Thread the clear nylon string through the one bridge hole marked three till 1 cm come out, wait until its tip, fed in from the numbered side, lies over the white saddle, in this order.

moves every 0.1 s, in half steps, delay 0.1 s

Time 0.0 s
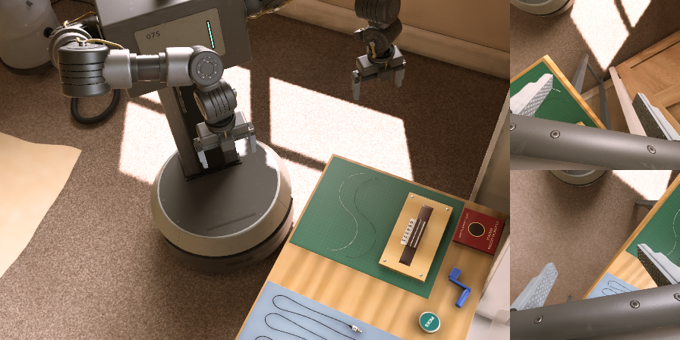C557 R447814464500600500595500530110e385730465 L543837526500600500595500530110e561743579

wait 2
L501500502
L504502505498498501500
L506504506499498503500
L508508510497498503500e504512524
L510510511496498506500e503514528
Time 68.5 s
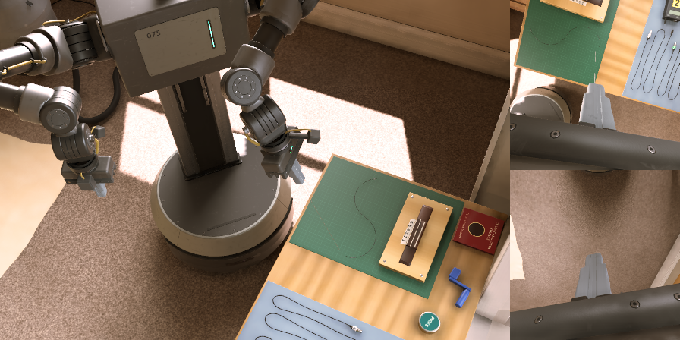C557 R369822448499600501600501495000e312731466 L489808441530595488460501408000e493721504

hold
hold
hold
hold
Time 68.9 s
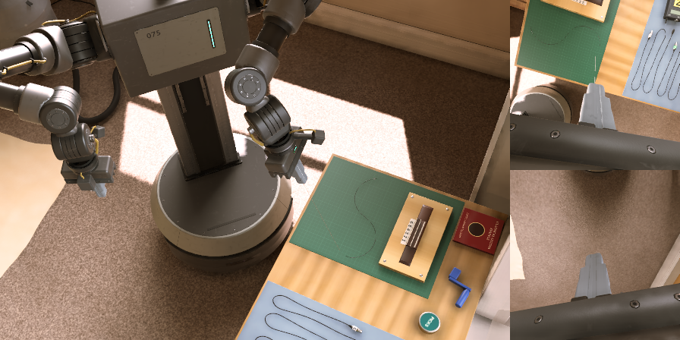C557 R369822448499600501600501495000e312731466 L490807440529595489461501408000e493721504

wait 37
L487470505
L485468505
L486466507
L486464507
L486464507
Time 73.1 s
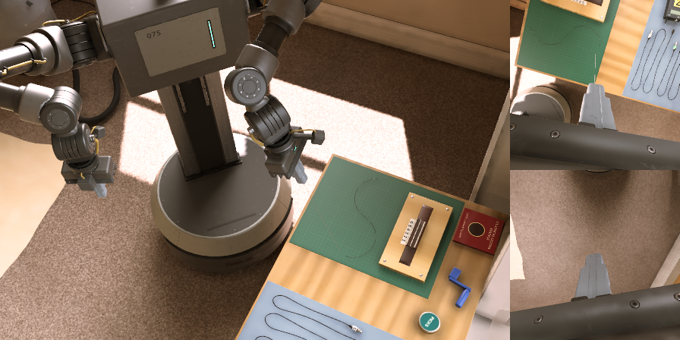C557 R369822448499600501600501495000e312731466 L490807440529595489461501408000e493721504

L484462508
hold
hold
hold
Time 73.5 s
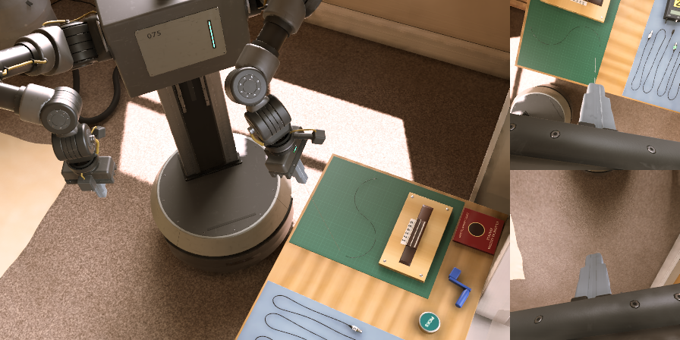C557 R369822448499600501600501495000e312731466 L490807440529595489461501408000e493721504

hold
L482462508
L482460508
L482458508
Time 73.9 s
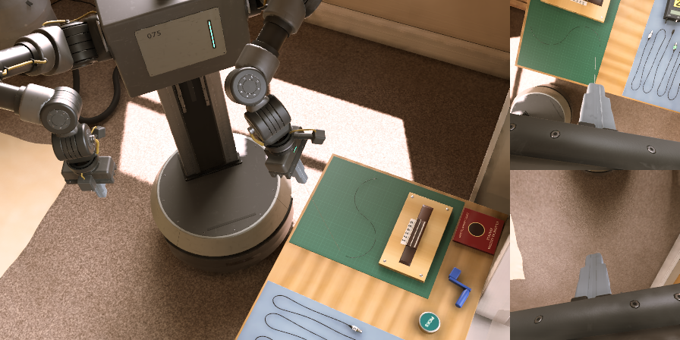C557 R369822448499600501600501495000e312731466 L490807440529595489461501408000e493721504

L482456508
L480454509
hold
L478452510
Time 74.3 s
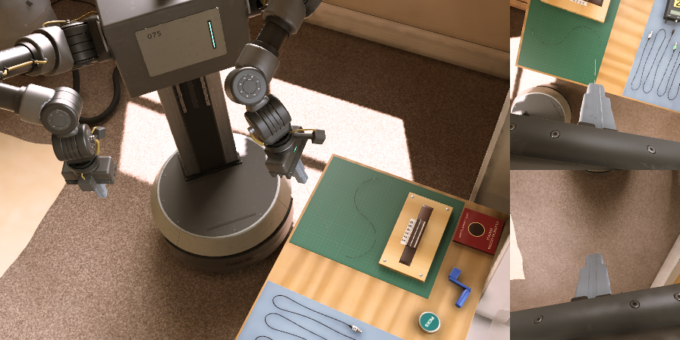C557 R369822448499600501600501495000e312731466 L490807440529595489461502408000e493721504

hold
hold
hold
hold
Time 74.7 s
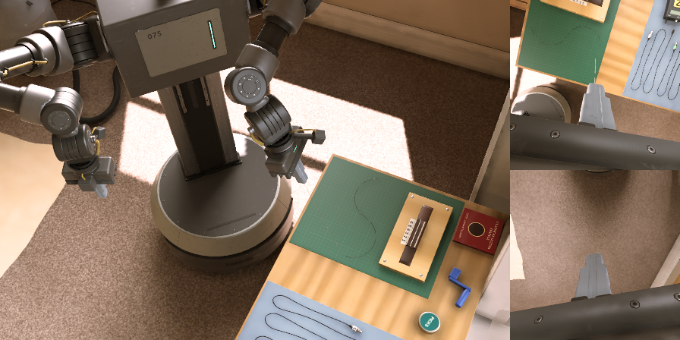C557 R369822448499600501600501495000e312731466 L490807440529595489461502408000e493721504

hold
hold
hold
hold
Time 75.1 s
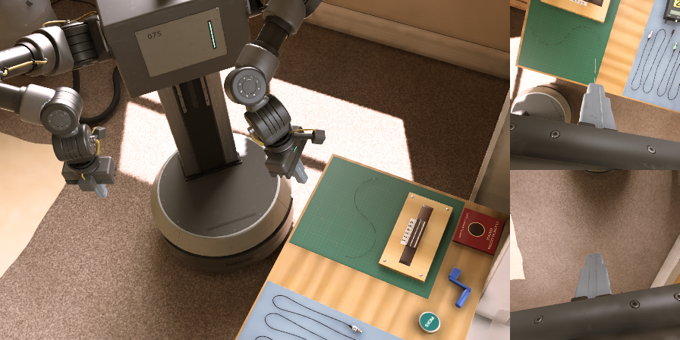C557 R369822448499600501600501495000e312731466 L490807440529595489461502408000e493721504

L480458509
L482464508
L486472507
L487482506
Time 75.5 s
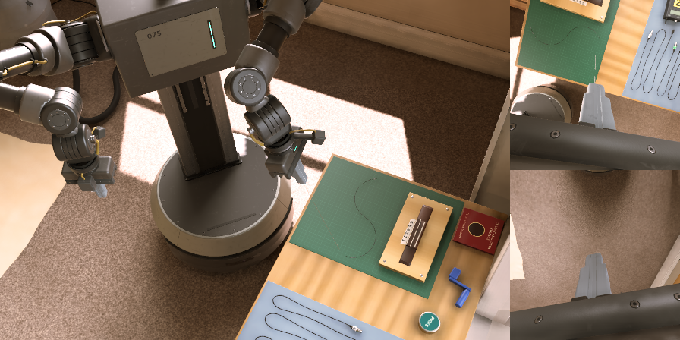C557 R369822448499600501600501495000e312731466 L490807440529595489461501408000e493721504

L491490505
L497502503
L506516504
L515530507501496502500e532526489
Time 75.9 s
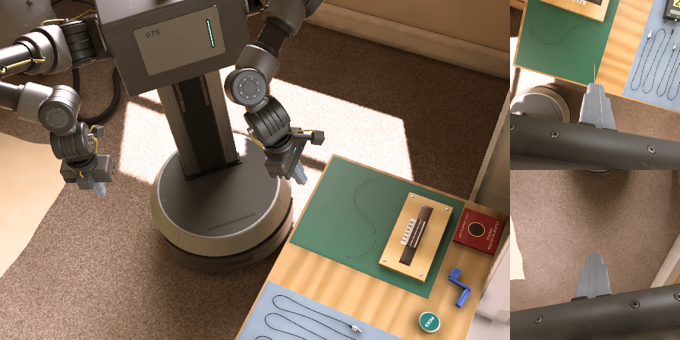C557 R368822449500600500600500495000e312731466 L490809440529595488461500408000e494722503

L523534511501490504500e537530490
L526528514502484506500
L525520517502478506500
L520514521503472508500
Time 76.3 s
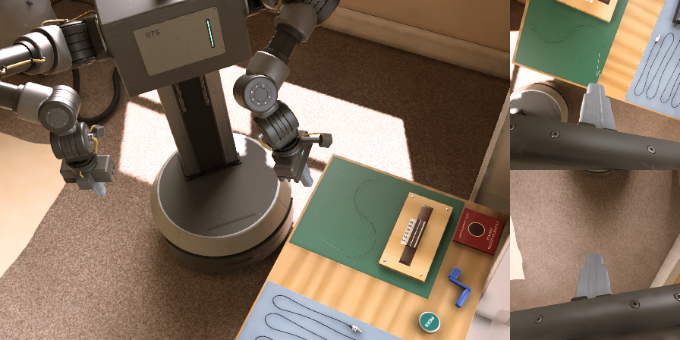C557 R368822449500600500600500495000e312731466 L494814442527596491467500406000e500726502

L519514519503468508500
L520516516503464509500
L522518516501462510500e526512502
L520516516500460513500e528510503
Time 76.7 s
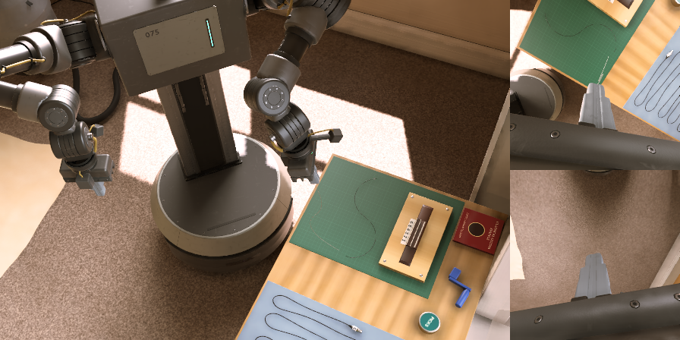C557 R368822449500600500600500495000e312731466 L498817446523597498488500401000e505729502

L520514516499460511500e532510506
L518514515499460511500
L518514515499460511500
L519514512498460511500
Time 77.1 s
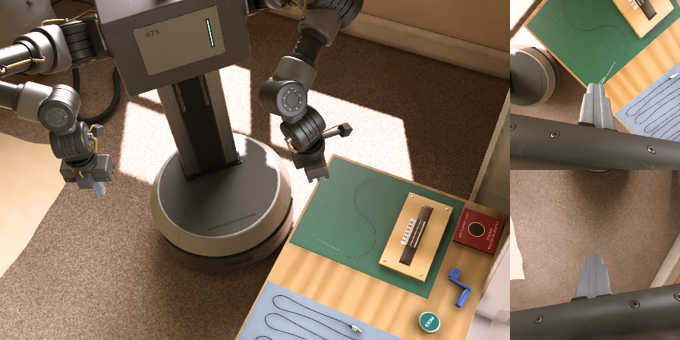C557 R368821449500600500600500495000e312731466 L501820449516599502515500401000e511732502

L519514512498460511500
L519514512496460512500
L519512512495460510500
L520514514495460510500
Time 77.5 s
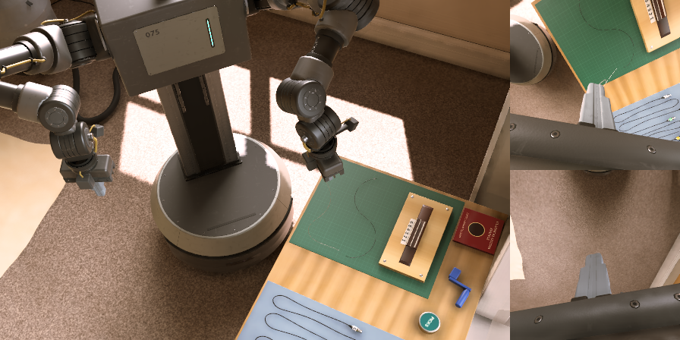C557 R368822449500600500600500495000e312731466 L505823451507600503541500409000e519736505

L520514514495460510500
L519514512493460511500
L522516514492458509500
L524516513492460509500e546516531
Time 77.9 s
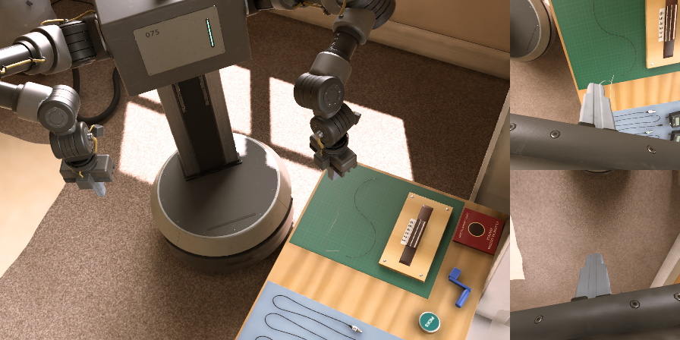C557 R368822449500600500600500495000e312731466 L509826454500600500563500423000e529740509

L524516515492460507500
L524516515490460508500
L524518515490460508500
L526518514490460508500
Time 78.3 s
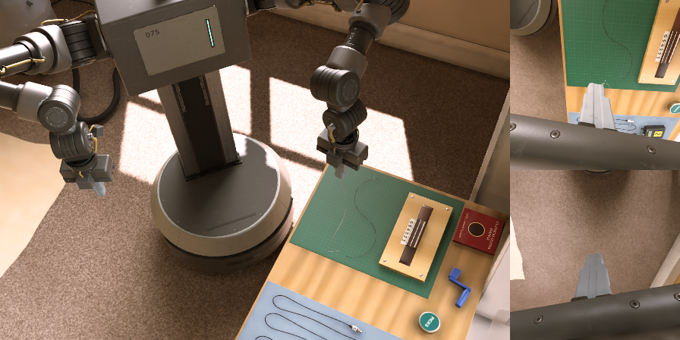C557 R368821449500600500600500495000e312731466 L513829456496600494582500442000e538743515

L530520515491460505500
L531522517491460505500
L536524517489460504500
L539526521489460504500
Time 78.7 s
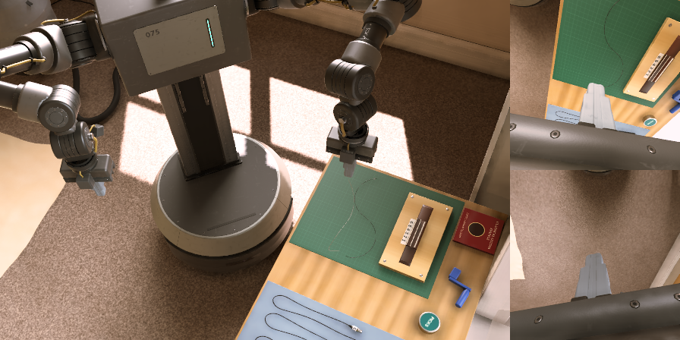C557 R368821449500600500600500495000e312731466 L519833459495599486594500466000e546749522

L541528522490464501500
L543528521490466501500
L543528519492470501500
L543528519492476501500
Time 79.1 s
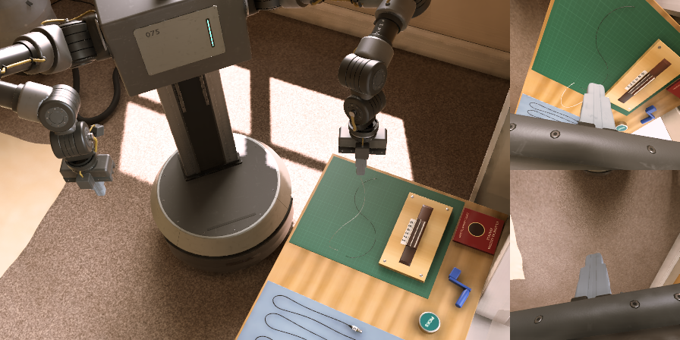C557 R368821449500600500600500495000e312731466 L527839463498598478599500490000e554754530

L540528518496482499500
L537524517496486499500
L532522514498490501500
L530518513498494501500
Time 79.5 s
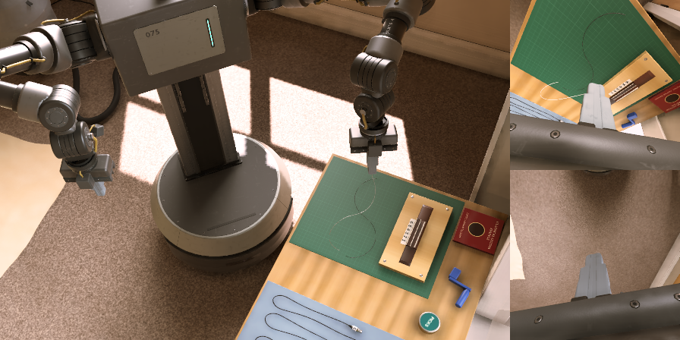C557 R368821449500600500600500495000e312731466 L534844467501597475600500502000e559759536

L525516511
L522512507499498498500
L515510506
L510508505500498500500
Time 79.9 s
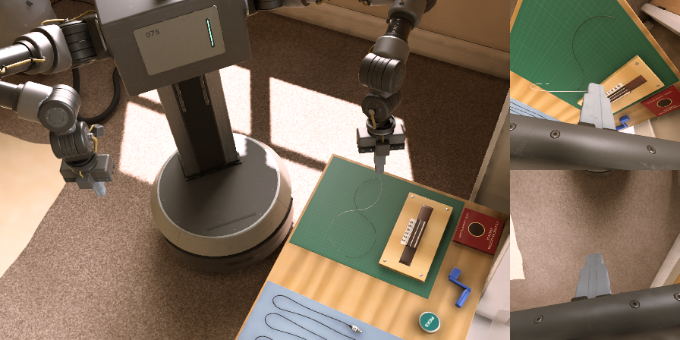C557 R368821449500600500600500495000e312731466 L539847468501597474600500504000e561762539

L506504504
hold
hold
L500500500
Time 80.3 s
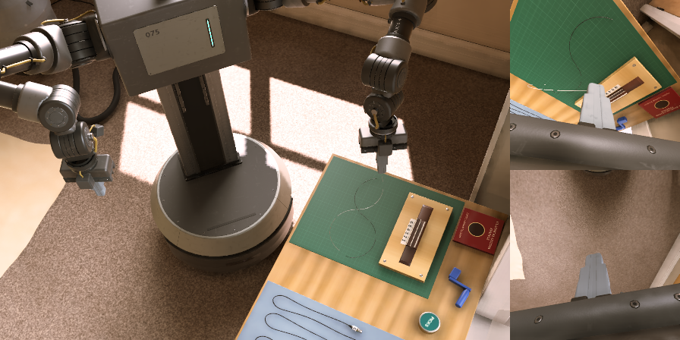C557 R368821449500600500600500495000e312731466 L540848469501597474600500505000e562763540

hold
L503506501499502503500
L508514504498502505500
L515528507496504512500
L522542509495504516500
L527552512494506521500
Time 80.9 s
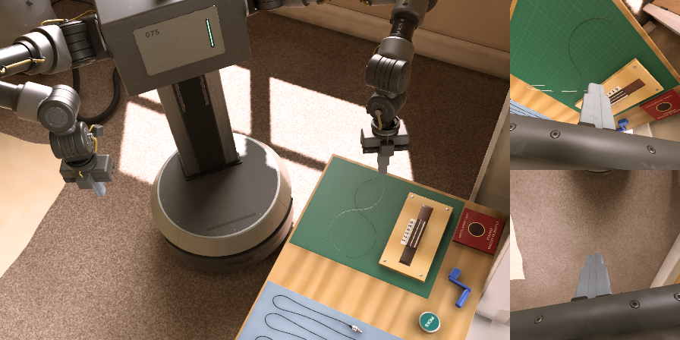C557 R368821449500600500600500495000e312731466 L541850470498596473600503503000e563765543

L527556512493506523500
L527554512491506524500
L528554514491506522500e511536532
L524546513494506519500
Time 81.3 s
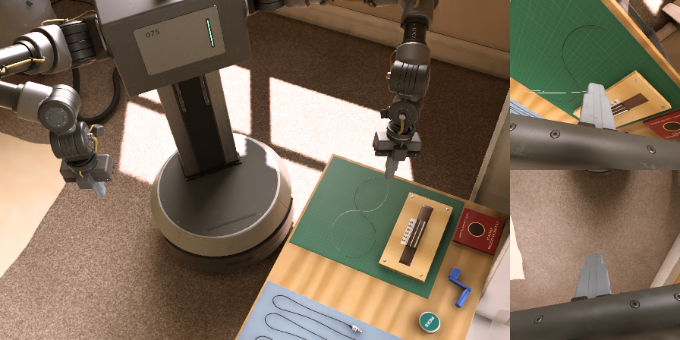C557 R368821449500600500600500495000e312731466 L546861472482594470598518499000e567774550

L518538511495504516500
L510522505
L504510501498500505500
L502502499
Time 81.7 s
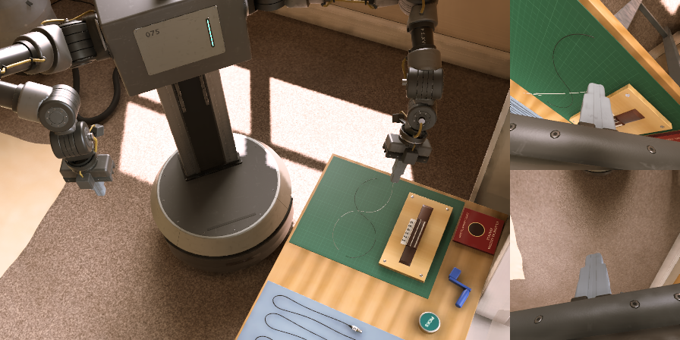C557 R368821449500600500600500495000e312731466 L550868474471590467596529495000e568778554

hold
hold
hold
hold
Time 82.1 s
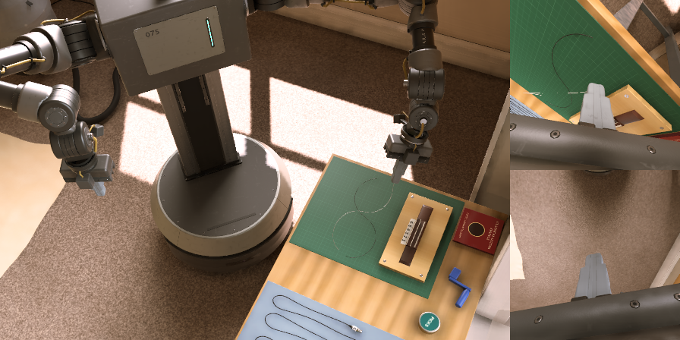C557 R368821449500600500600500495000e312731466 L550869474471590467596529495000e568779554

hold
hold
hold
hold
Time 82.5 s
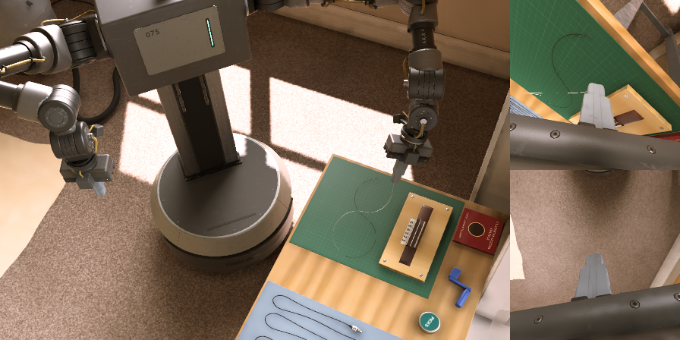C557 R368821449500600500600500495000e312731466 L550869474471590467596529495000e568779554

hold
hold
hold
hold
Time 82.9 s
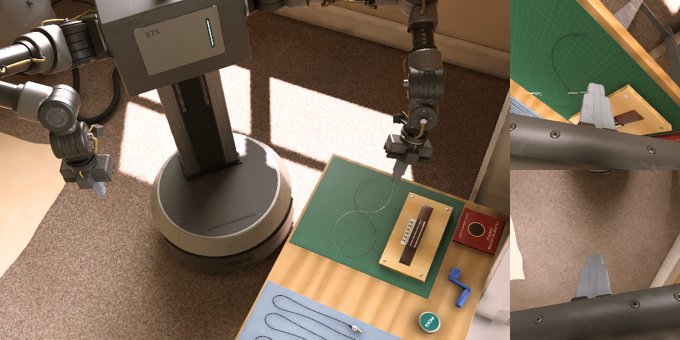C557 R368821449500600500600500495000e312731466 L550869474471590467596529495000e568779554

hold
hold
hold
hold
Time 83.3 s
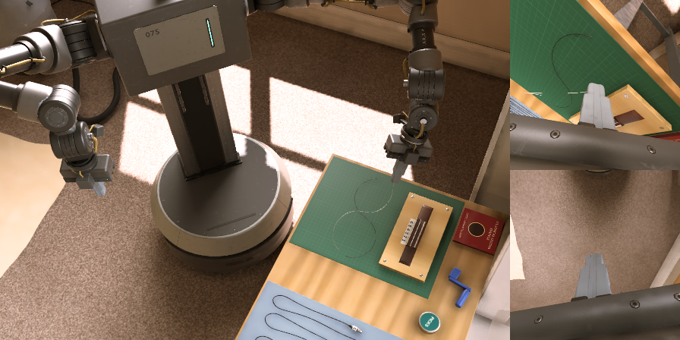C557 R368821449500600500600500495000e312731466 L550869474471590467596529495000e568779554

hold
hold
hold
hold
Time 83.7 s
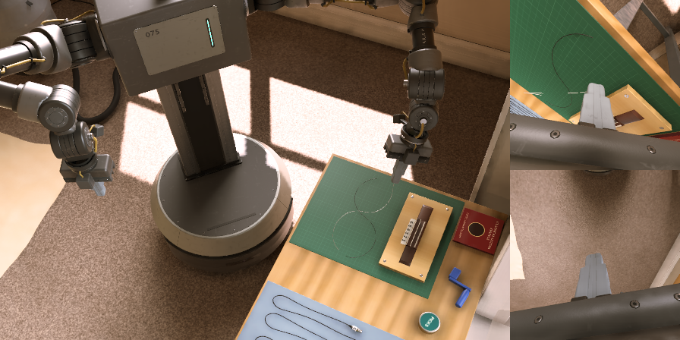C557 R368821449500600500600500495000e312731466 L550869474471590467596529495000e568779554

hold
L500500500500500500522
hold
hold
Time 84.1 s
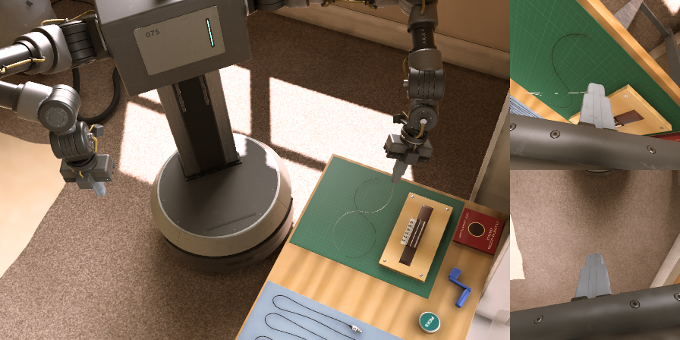C557 R368821449500600500600500495000e312731466 L550869474471590467596529495000e568779554

hold
hold
hold
hold
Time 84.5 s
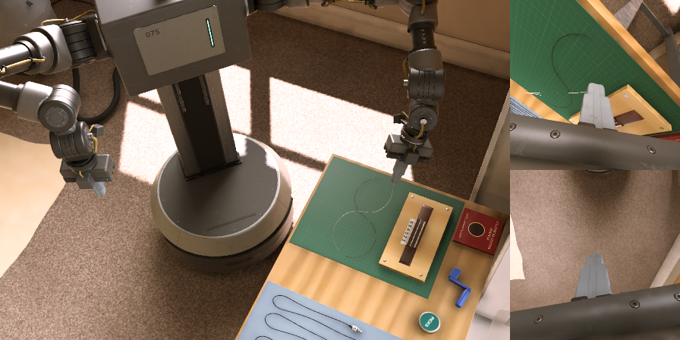C557 R368821449500600500600500495000e312731466 L550869474471590467596529495005e568779554

hold
hold
hold
L498494505
L496488508
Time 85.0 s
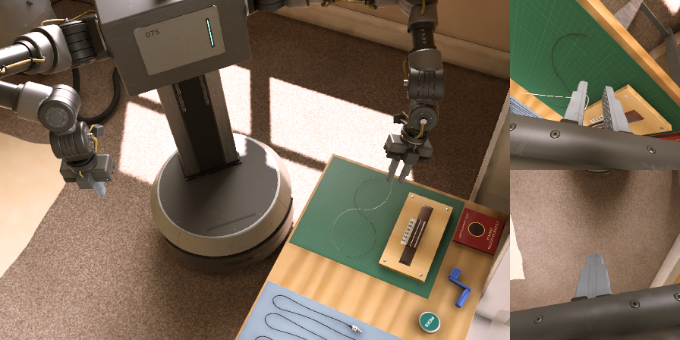C557 R368821449500600500600500495000e312731466 L550869474471590467596529495022e568779554

L496478512
L494472515
L493464515
L491456516502500499500
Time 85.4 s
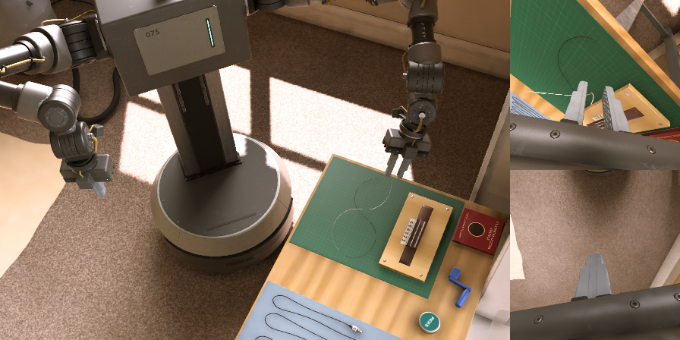C557 R368821449500600500600500495000e312731466 L549864476471590466596529495022e568778557

L490450514505502496500
L489448512510504492500
L489448506516508486500
L488448502523510480500e481446445
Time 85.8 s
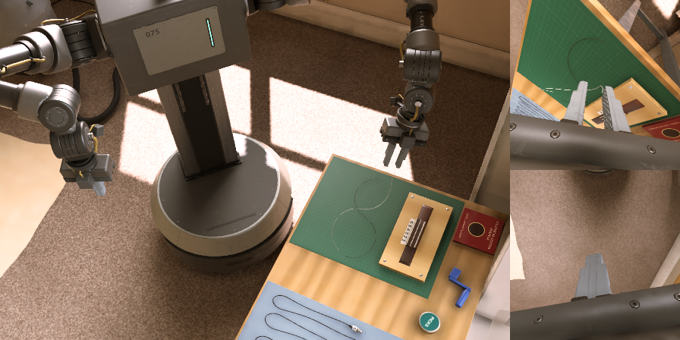C557 R368821449500600500600500495000e312731466 L548855479474592470596526495022e568774559

L490452497526510476500e473440429
L494456494527510474500e467438422
L495460491525510474500
L496462489523510475500
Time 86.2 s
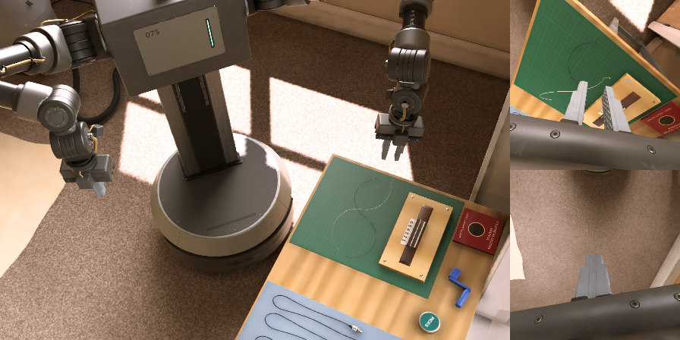C557 R368821449500600500600500495000e312731466 L546846478487598487599512492022e564764548

L497466486518508479500
L497472486516506484500
L498478488509504490500
L499484490
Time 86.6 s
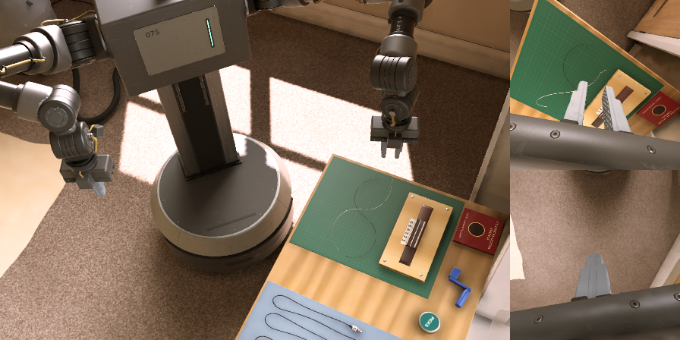C557 R368821449500600500600500495000e312731466 L546840476499600499599501487022e558756535

L500492494501500497500
hold
hold
hold
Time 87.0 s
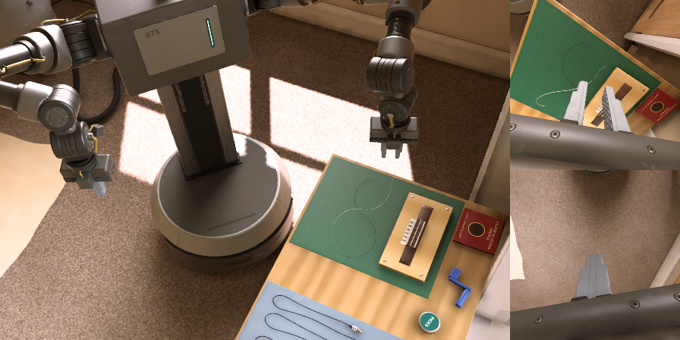C557 R368821449500600500600500495000e312731466 L545838474500600500599500487022e555754532

hold
L499508496503502497500
L495518491506504494500
L492530484513508487500
L488536479515510482500
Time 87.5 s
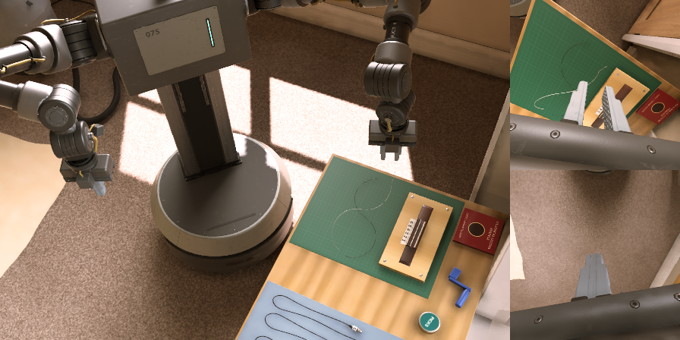C557 R368821449500600500600500495000e312731466 L545841474503600503599497485022e554754530

L488544477520512478500e439504413
L490548476521514476500e424500408
L493550479523514475500e417510406
L497548484523514475500
